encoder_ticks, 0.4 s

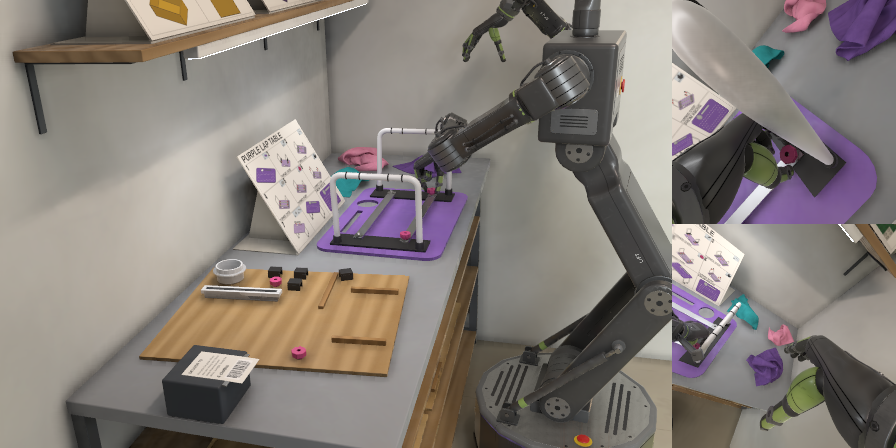R joints 52 79 -7 129 -94 103 -139, 353 -346 410, -1 0 -100, 100 -1 -1, 96, tips 15 -12 123, 21 106 124, 4 106 125, -13 107 122, -28 104 102. L joints 55 0 -83 81 26 -80 72, 450 -118 46, -13 1 -99, -98 16 13, 17, tips 8 -25 125, 21 -70 126, 7 -44 69, -10 -42 62, -22 -41 55. Torso joints 465. Base. Camera -176 1846 742, 41 -84 -36, -91 -42 -5
2639,2943,1963,3519,982,3224,470,96,15,-12,123,21,106,124,4,106,125,-13,107,122,-28,104,102,2673,2045,1101,2971,2346,1137,2869,17,8,-25,125,21,-70,126,7,-44,69,-10,-42,62,-22,-41,55,465,0,0,2048

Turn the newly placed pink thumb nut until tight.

2639,2943,1963,3519,982,3224,470,96,15,-12,123,21,106,124,4,106,125,-13,107,122,-28,104,102,2674,2045,1101,2971,2346,1137,2869,0,13,-41,121,17,-54,122,7,-44,68,-10,-42,62,-22,-41,55,465,0,0,2048
